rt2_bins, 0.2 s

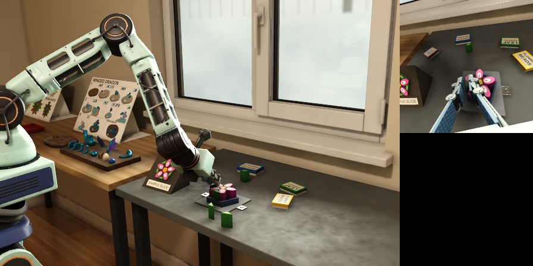R 485 -321 871, 75 20 -64, 27 -96 2, 12. Base. Camera -397 -1093 1343, 71 66 -27, 67 -74 -4

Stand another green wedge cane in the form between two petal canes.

0 128 127 128 127 128 128 214 128 128 128
